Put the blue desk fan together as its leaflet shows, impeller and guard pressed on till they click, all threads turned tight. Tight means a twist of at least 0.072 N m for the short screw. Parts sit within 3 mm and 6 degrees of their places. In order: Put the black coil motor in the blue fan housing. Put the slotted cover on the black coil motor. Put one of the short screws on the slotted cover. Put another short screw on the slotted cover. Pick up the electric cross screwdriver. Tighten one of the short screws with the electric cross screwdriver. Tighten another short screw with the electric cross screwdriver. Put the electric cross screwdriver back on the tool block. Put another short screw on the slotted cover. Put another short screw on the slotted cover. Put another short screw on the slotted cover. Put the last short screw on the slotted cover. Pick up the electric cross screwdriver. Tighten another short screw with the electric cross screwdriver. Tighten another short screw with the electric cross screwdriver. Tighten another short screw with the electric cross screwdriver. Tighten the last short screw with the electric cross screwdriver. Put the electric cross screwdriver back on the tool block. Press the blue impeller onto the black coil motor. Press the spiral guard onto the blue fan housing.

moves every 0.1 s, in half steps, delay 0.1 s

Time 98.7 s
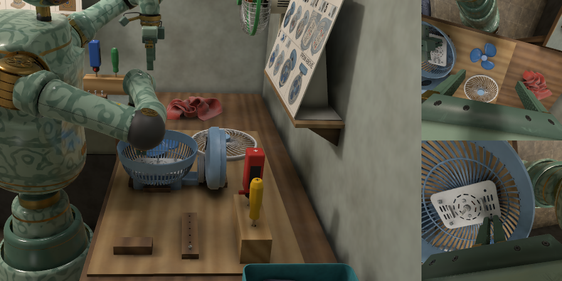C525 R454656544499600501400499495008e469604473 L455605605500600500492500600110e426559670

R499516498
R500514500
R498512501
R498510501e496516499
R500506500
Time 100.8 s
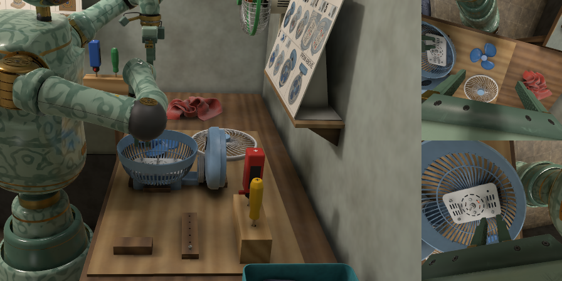C525 R456646542500600501400500495020e470595470 L455605606500600500492500600110e426559670

R541482407e464496402
R544494404e455504405
R543500404e450508411
R543500404e446506419
R544502402e442508426
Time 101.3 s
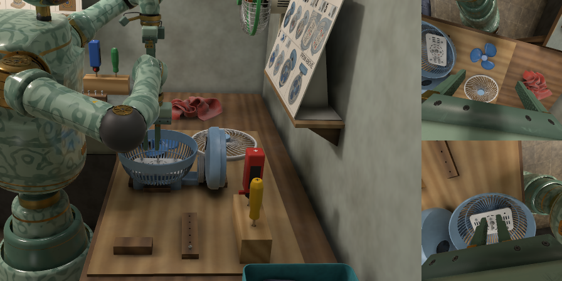C525 R466640519499600502400499495020e460594446 L455605605500600500492500600110e425559670

R544500402
R543504404497500499500
R543506406
R543514406
R541522407
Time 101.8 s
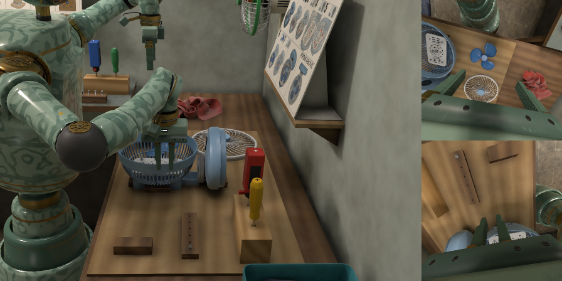C525 R477641496499600501400500494020e445595429 L455605605500600500492500600110e425559670

R541534411
R539544414
R537554419
R534560424
R530560431
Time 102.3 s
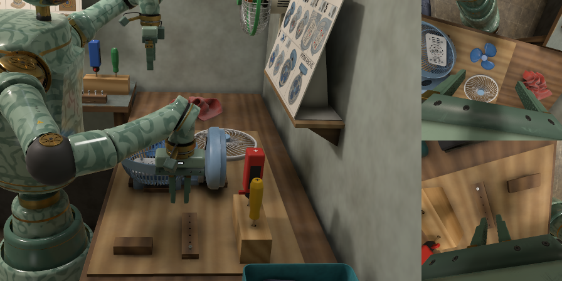C525 R490651469500600501400500495020e435598422 L455605605500600500492500600110e425559670

R528556438
R521550455
R513540475
R506522492
hold
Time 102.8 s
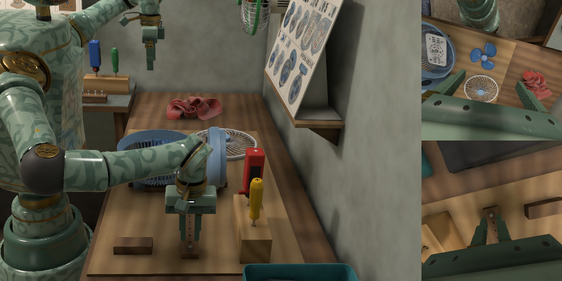C525 R496665455500600501400500495020e432603422 L455605605500600500492500600110e425558670

hold
hold
hold
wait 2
R498510501
R500522500
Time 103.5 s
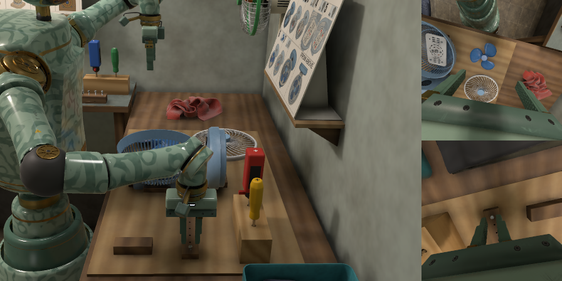C525 R497666455500600501400500495020e432603422 L455605605500600500492500600110e426558670

R500526500
R498522501
R498512501
hold
R500500500
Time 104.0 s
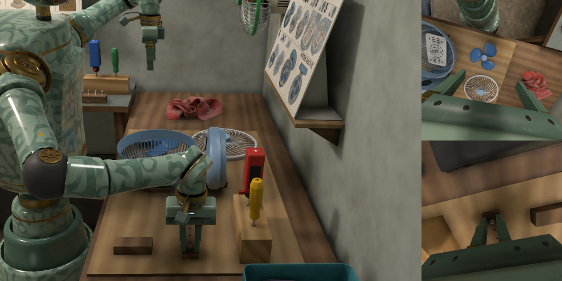C525 R496671455500600501400500495020e433605422 L455605605500600500493500600110e426558670

hold
R498500501498500501487
hold
hold
hold
R500498500502500499497
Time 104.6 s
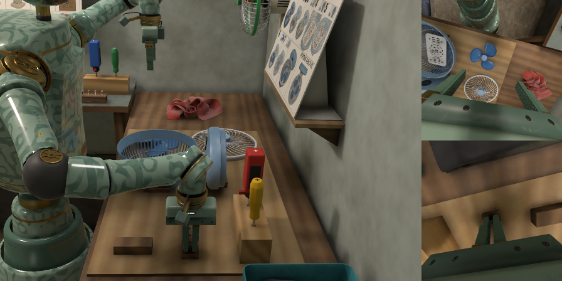C525 R496672455500600500400500495008e433606423 L455605605500600500492500600110e426558670

hold
R500500500500500500500
hold
hold
R498478501
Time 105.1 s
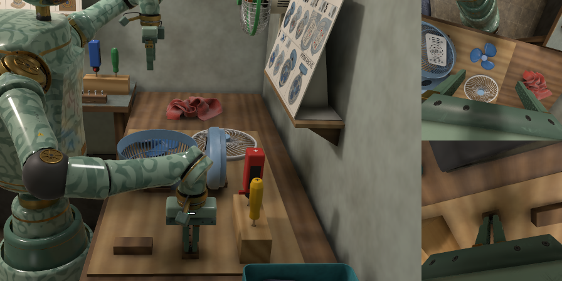C525 R497672455500600501400500495008e433606423 L455605605500600500492500600110e426558670

R496456506
R487436523
R476424543
R468416557
R466414564
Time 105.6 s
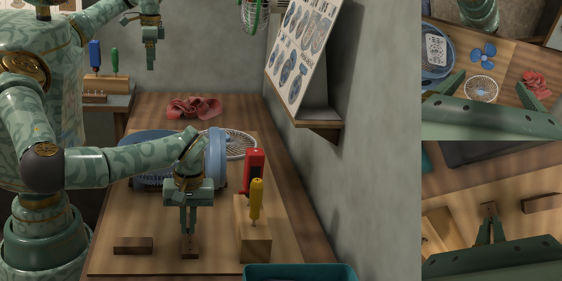C525 R495661459500600501400500495008e433601421 L455605605500600501492499600110e426558670

R461416569
R459424574
R453440582
R450454592
R447472597
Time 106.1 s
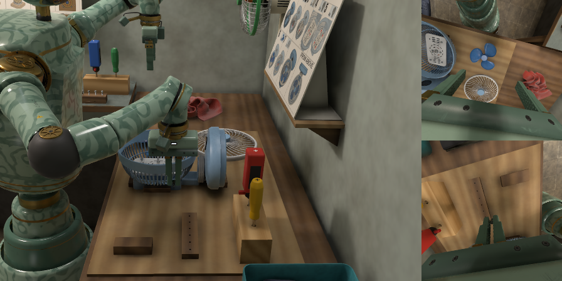C525 R485640476501600500400501495008e438594423 L455605605500600501492499600110e426558670

R444486600501500504500
R443496603
R443498603
R443500603
R443504603
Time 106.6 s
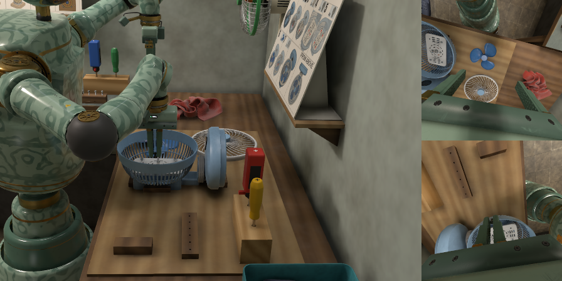C525 R469635505499600500400499495008e452590435 L455605605500600501492499600110e426558670

R445520598
R451540587e547528586
R468566557e523558558
R485586526e500576525
R494580506e489570504
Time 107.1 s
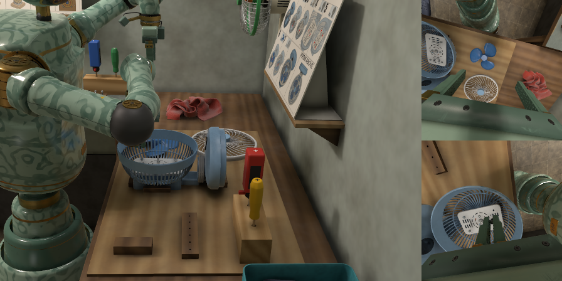C525 R456644527499600499400499495008e465595456 L455605606500600500492500600110e426559670

R496560501e487552498
R498532501
R500510500500500500500
hold
hold
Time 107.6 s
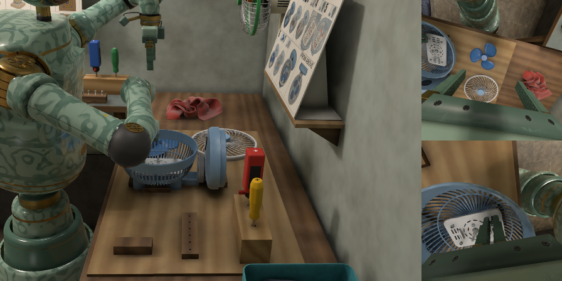C525 R455657528498600500400498495008e463606456 L455605606500600500492500600110e426559670

hold
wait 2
R498508501
R496514501
R496516501
R500512500
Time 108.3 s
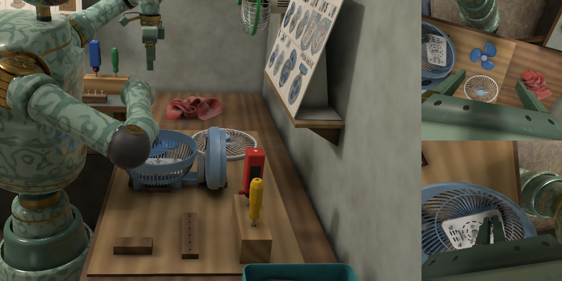C525 R455659528498600500400498495008e463607456 L455605605500600500492500600110e426559670

R500510500
R498510501
hold
hold
hold
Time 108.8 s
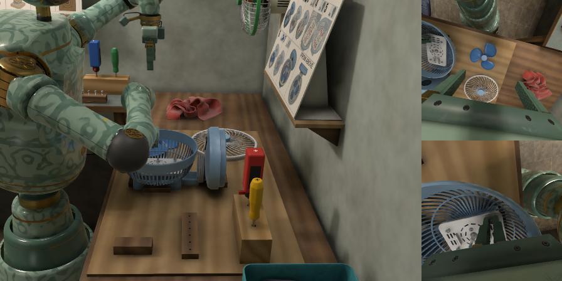C525 R455661528498600500400498495008e462609456 L455605605500600500492500600110e426559670

hold
R499498498500500500512
hold
hold
R498500501
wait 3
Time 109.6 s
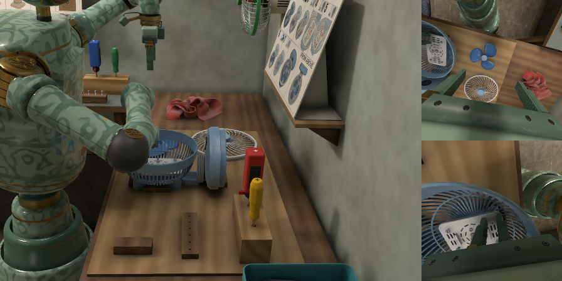C525 R455661528498600500400498495020e462609456 L455605605500600500492500600110e426559670

R500472500
R500444500
R500416500
R500400500e518422503
R498390501e514414504
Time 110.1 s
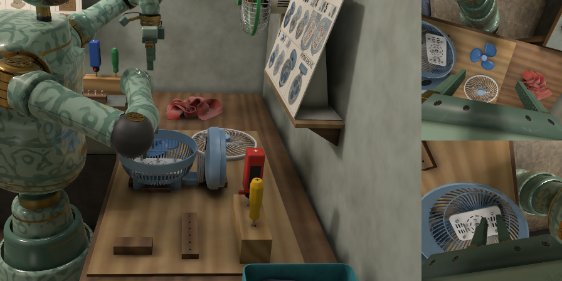C525 R455648528499600500400499495020e465600456 L455605605500600500492500600110e426559670

R500386500e508408504
R507388496
R520394489
R544412473
R567432459
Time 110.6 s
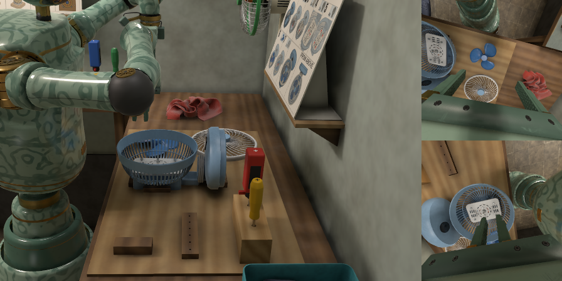C525 R458619527499600500400499494020e465577456 L455605606500600500492500600110e426558670

R585462450
R593486445e486518469
R597498443499500498500
R599500443
R597500443
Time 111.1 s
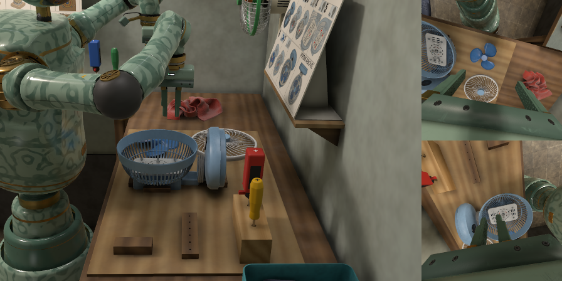C525 R479612515498600501400498494020e461575447 L455605605500600500493500600110e426559670

R599502441
R599502441
R599502441e511522515
R597502443497500497500
R595504444
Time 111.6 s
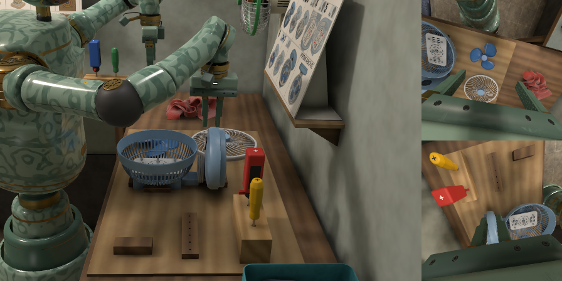C525 R506611500498600501400498494020e461579447 L455605605500600500492500600110e426559670

R592502447e521498537
R587502451
R571500458
R549502469
R526502483
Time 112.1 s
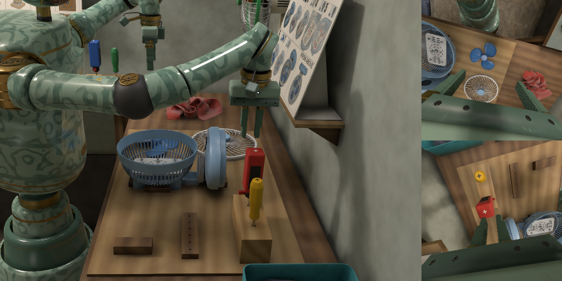C525 R530612485499600501400499494020e467579458 L455605605500600501493499600110e426559670

hold
hold
hold
hold
hold
hold
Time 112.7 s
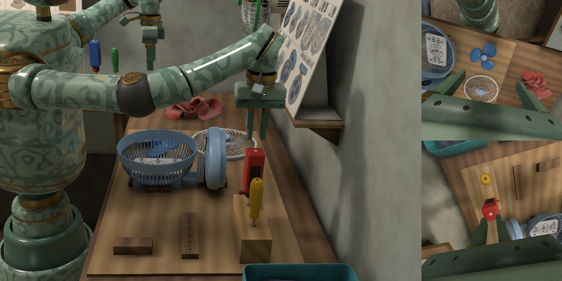C525 R533612484500600500400500494020e468580461 L455605605500600500493500600110e426559670

R500508500500498500540
R501516502501496502540
R501520502501496502531
R503522501501496502500
R502532499
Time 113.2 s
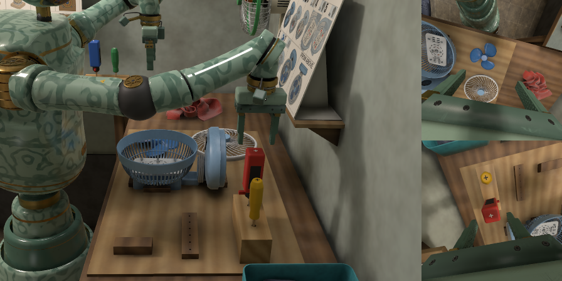C525 R533615485499600500400499492068e468581461 L455605605500600500492500600110e426559670

R500546500501498502500
R497562499500498500500
R497570499
R498562501
R498548501
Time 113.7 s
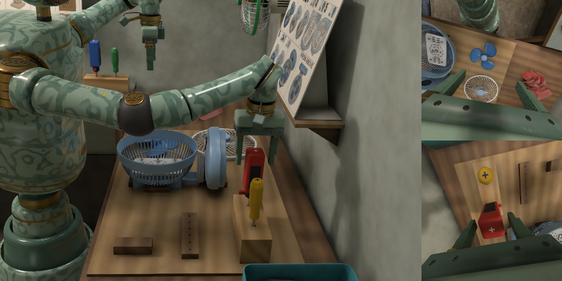C525 R533630484498600500400498490068e468590460 L455605605500600500493500600110e426559670

R498526501
hold
hold
hold
R498498501500500500460
R498498501500500500460
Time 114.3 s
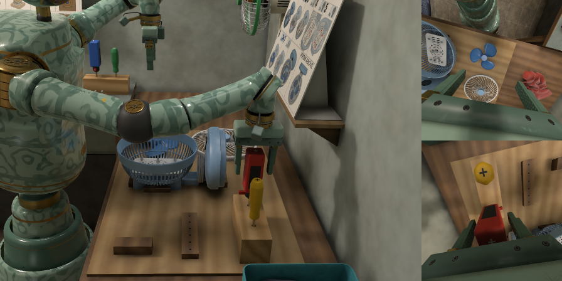C525 R533635485498600501400498490068e467594460 L455605605500600500492500600110e426559670

R500498500500500500460
R500498500500500500490
R500498500500500500490
R500498500500500500490
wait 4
R497468499
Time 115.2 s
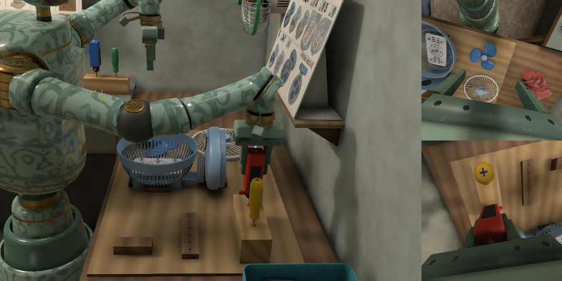C525 R533635485498600501400498490042e467594460 L455605605500600500493500600110e426559670

R497436499
R500414500
R499404503
R499396503
R493394504
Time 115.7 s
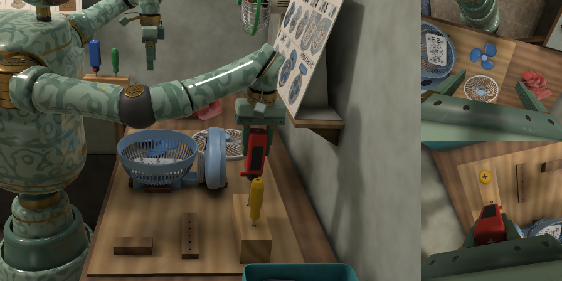C525 R533620485498600501401498490042e468584462 L455605605500600501492500600110e426559670

R472408524
R450428546499502498500e482446476
R432458562e478458465
R420482570501502502500
R417496573
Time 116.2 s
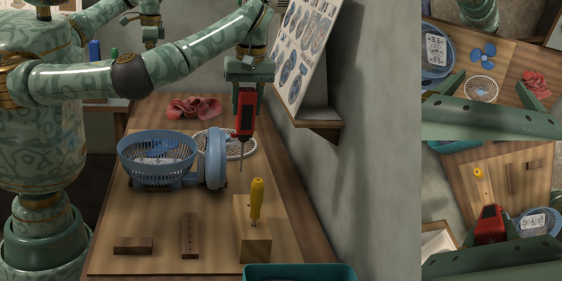C525 R524599493499600500400499491042e465569459 L455605605500600500493500600110e426558670

R417498575
R415498576503502501500
R415498576
R415500576501502502500
R417502575
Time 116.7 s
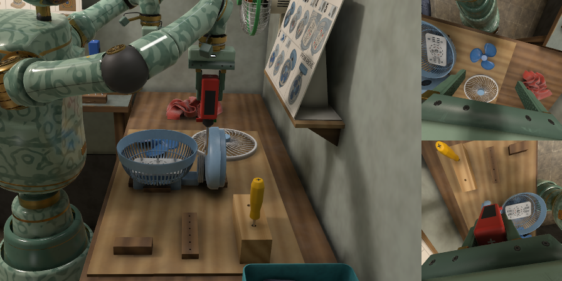C525 R502598512499600500400499492042e463564456 L455605605500600500492500600110e426559670

R418512573
R423528567e514508525
R446554549503502501500
R473574526
R489572510
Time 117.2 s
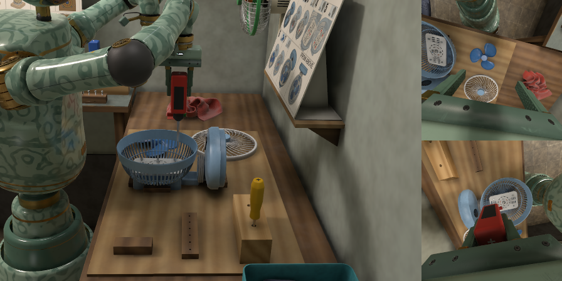C525 R483605529498600500400498494042e465564461 L455605606500600500492500600110e426559670

R494554502
R496528501
hold
hold
hold
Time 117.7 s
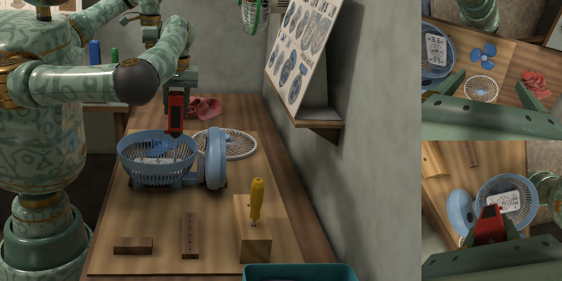C525 R481617531497600501400497494042e467573461 L455605605500600500493500600110e426559670

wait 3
R497508499
R497518499
R499520498
R500514500
R498514501
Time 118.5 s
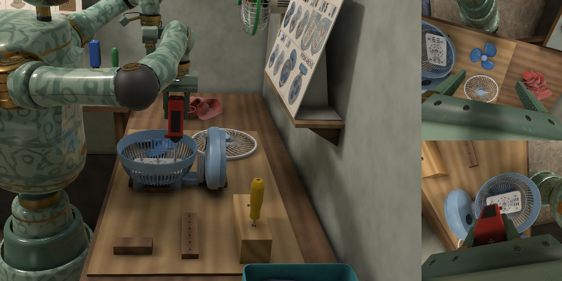C525 R481621531497600501400497494042e467575460 L455605605500600500492500600110e426559670

R498516501
R500518500
R500518500500500500500
hold
hold
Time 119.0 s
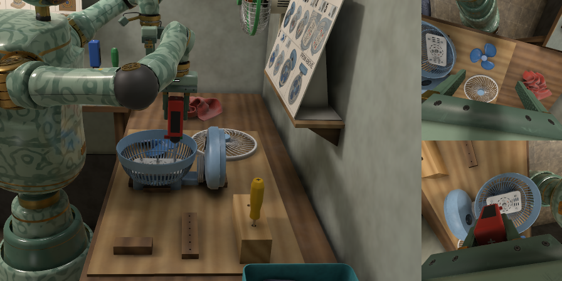C525 R481621531498600500400498494042e467575461 L455605605500600500492500600110e426559670

R499518498
hold
hold
R500518500
hold
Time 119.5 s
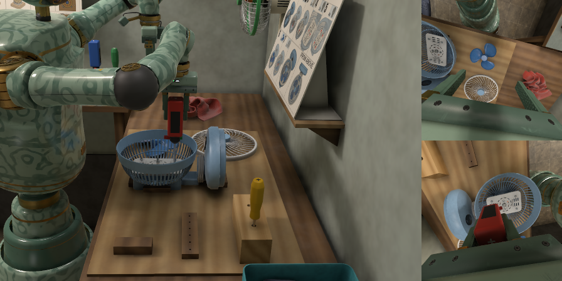C525 R481621531498600500400498494042e467575460 L455605606500600500492500600110e426559670

hold
R499518498
hold
R500518500
hold
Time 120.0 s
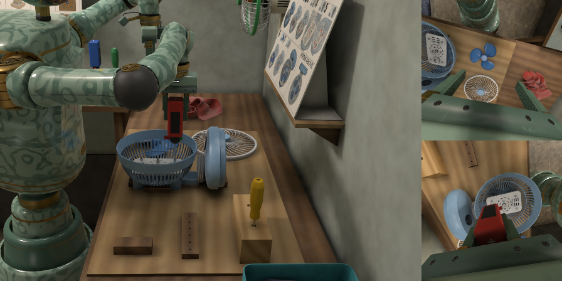C525 R481621531498600500400498494042e467576460 L455605606500600500492500600110e426559670

R500518500
hold
hold
hold
hold
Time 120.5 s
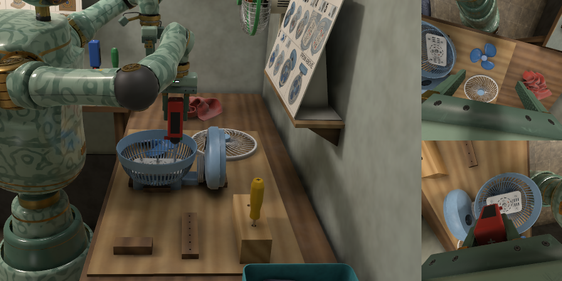C525 R481622531498600500400498494042e467576461 L455605605500600500492500600110e426559670

hold
hold
hold
R499516498
hold
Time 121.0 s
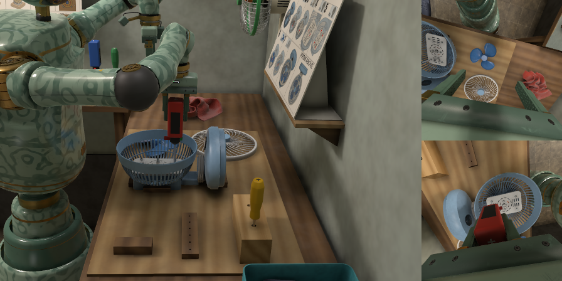C525 R481622531498600500400498494042e467576461 L455605605500600500492500600110e426559670

hold
hold
hold
hold
hold
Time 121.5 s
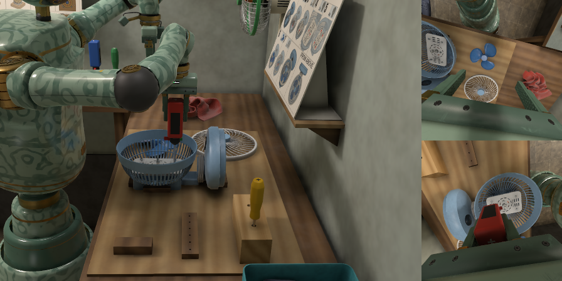C525 R481622531498600501400498493042e467576460 L455605605500600500492500600110e426559670

hold
hold
hold
R502506499498502501500
R502500499498496501500
